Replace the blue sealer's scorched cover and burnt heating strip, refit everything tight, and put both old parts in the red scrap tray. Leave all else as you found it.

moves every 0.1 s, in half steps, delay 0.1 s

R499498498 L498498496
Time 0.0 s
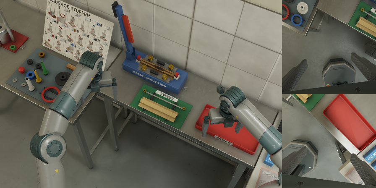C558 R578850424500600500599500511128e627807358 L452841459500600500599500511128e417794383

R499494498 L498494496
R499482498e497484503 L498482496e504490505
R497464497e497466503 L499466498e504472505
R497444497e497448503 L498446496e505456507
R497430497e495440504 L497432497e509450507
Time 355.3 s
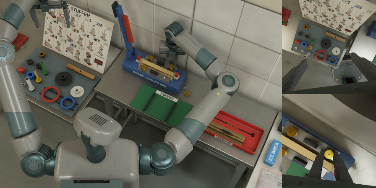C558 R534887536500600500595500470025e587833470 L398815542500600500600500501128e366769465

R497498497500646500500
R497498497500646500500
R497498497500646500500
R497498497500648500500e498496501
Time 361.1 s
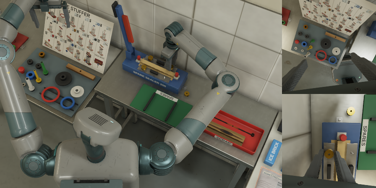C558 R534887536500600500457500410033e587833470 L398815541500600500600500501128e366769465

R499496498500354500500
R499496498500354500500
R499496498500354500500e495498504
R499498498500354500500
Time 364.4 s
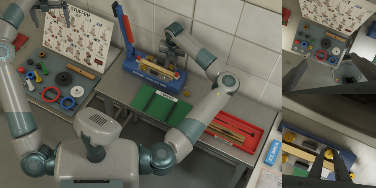C558 R534887536500600500597500475035e587834470 L398815542500600500600500501128e366769465

R499498498500502500500
hold
R499492498
R499484498
R501472493500504500500
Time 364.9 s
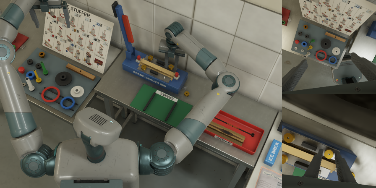C558 R534887536500600500597500474035e587833470 L398815542500600500600500501128e366769465

R507460482500514500500
R517454464500524500500
R531452445500534500500
R541458428500540500500
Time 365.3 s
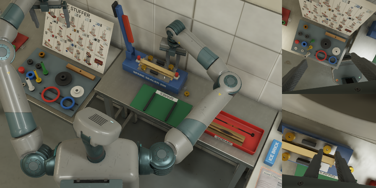C558 R537881532500600500593500464035e590831467 L398815542500600500600500501128e366769465

R550466418500544500500
R552480413500546500500
R551494411498546501500
R550514413498546501500e556508428
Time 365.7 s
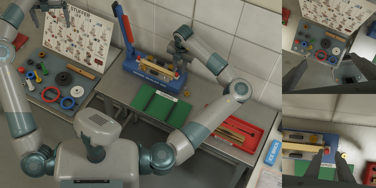C558 R545877519500600501581501442035e600830456 L398815541500600500600500501128e366769465

R548534419498546501500e554514427
R540554431497544499500
R530570444498544501500
R518574462500540500500
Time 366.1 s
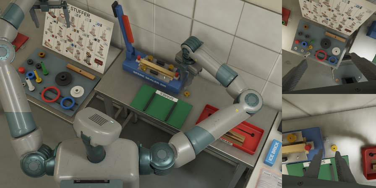C558 R552884507500600500564500423035e608833445 L398815541500600500600500501128e366769465

R510568478500534500500
R504550490500524500500
R500528496
R498510496500506500500
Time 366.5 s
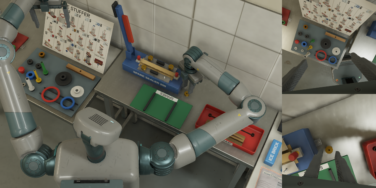C558 R554894505500600500551500414035e610837442 L398815542500600500600500501128e366769465

hold
hold
R499498498
R499500498
R499516498
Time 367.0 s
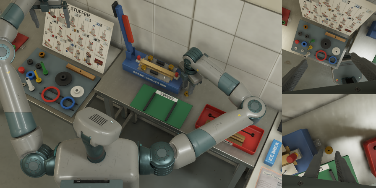C558 R554894504500600500551500414035e610837441 L398815541500600500600500501128e366769465

R499532498
R497540499
R497536499
R497526499
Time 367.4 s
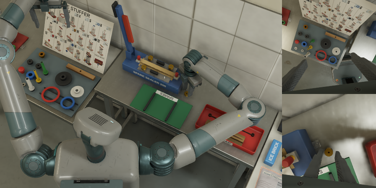C558 R554900504500600500551500414035e610839441 L398815541500600500600500501128e366769465

R499518498
hold
hold
R497500497
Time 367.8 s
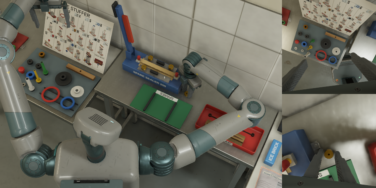C558 R554902505500600500551500414035e610840441 L398815541500600500600500501128e366769465

R497500497500500500481
hold
hold
hold
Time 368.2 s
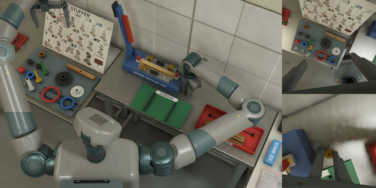C558 R554903504500600500551500414024e610840441 L398815541500600500600500501128e366769465

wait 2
R499492498
R497482499500496500500
R497460499500478500500
R494436501500456500500
R483410507500428500500e486466523
R470392515500408500500e474456541
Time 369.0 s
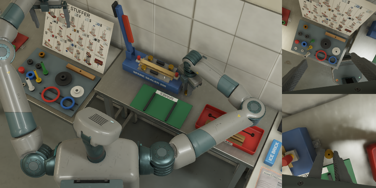C558 R553896505500600500562500422024e610838442 L398815542500600500600500501128e366769465

R452390525499394498500e460452560
R433398537499388498500
R416420547502386499500
R402446555500386500500
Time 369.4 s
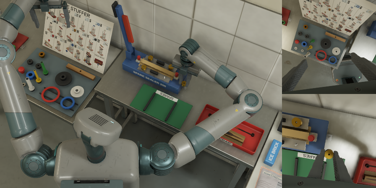C558 R546880509500600499595500469024e603830452 L398815541500600500600500501128e367769465

R398482556502388499500
R403512552500394500500
R424538541502408499500
R450548526501426502500
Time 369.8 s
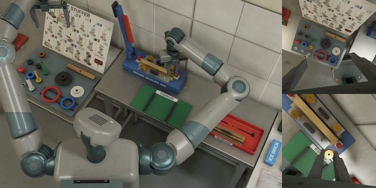C558 R530877518500600499596500529024e591831466 L398815542500600500600500501128e367769465

R474538511503452501500e487518514
hold
hold
R499500498500498500500
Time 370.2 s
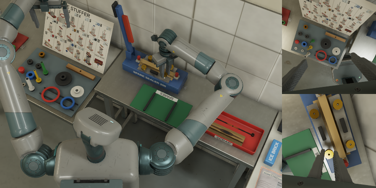C558 R525883521500600500584500554024e590833467 L398815541500600500600500501128e367769465

hold
hold
hold
hold
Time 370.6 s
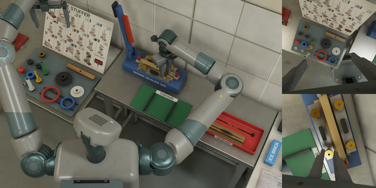C558 R526883521500600500584500554024e590833468 L398815542500600500600500501128e367769465

R499502498
R499506498
R499510498
R499508498
hold
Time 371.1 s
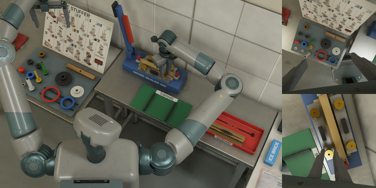C558 R526885521500600500584500554024e590834467 L398815542500600500600500501128e367769465

hold
hold
R499504498
R499510498
R499512498
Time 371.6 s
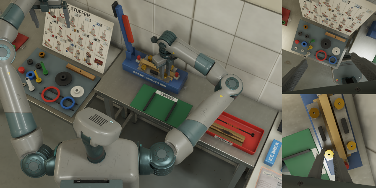C558 R526886521500600500584500554024e590834467 L398815541500600500600500501128e367769465

R499508498500508500500
R499504498500546500500
R499502498500590500500
R499502498500626500500
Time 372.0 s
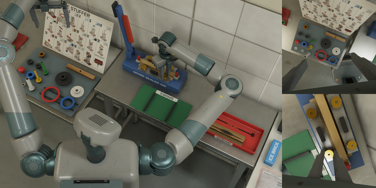C558 R526887521500600500593500537024e590835467 L398815541500600500600500501128e367769465

R499502498500644500500e500496500
R499502498500650500500
R499502498500650500500
R499502498500650500500
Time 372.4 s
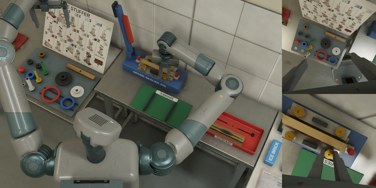C558 R526887521500600500591500459024e590834467 L398815541500600500600500501128e367769465

R499502498500650500500
R499502498500650500500e495496504
R499502498500650500500
R499500498500652500500
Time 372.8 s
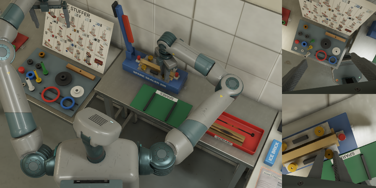C558 R526887521500600500531500405024e590833467 L398815541500600500600500501128e366769465

R499500498500652500500
R499500498500652500500e498492501
R499500498500650500500
R499500498500650500500
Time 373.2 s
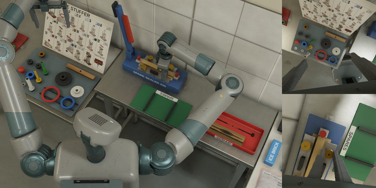C558 R526887521500600500450500413024e590832467 L398815541500600500600500501128e367769465

R499500498500650500500
R499500498500650500500
R499500498500650500500
R499500498500650500500e498490501
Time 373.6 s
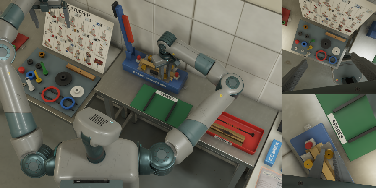C558 R526887521500600500402500479024e590832467 L398815541500600500600500501128e367769465

R499500498500650500500
R499500498500650500500
R499500498500650500500
R499500498500650500500
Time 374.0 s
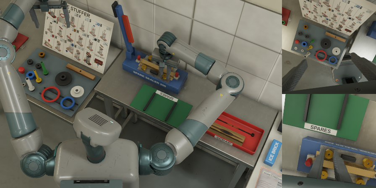C558 R526887521500600500419500558024e590830467 L398815541500600500600500501128e367769465

R499500498500634500500
R499500498500556500500
R499500498500466500510
R499500498500396500509e497504503
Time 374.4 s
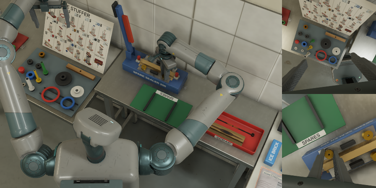C558 R526887521500600500452500588024e590830467 L398815541500600500600500501128e367769465

R499500498500364500500
R499500498500352500500
R499500498500350500500
R497500499500348500500
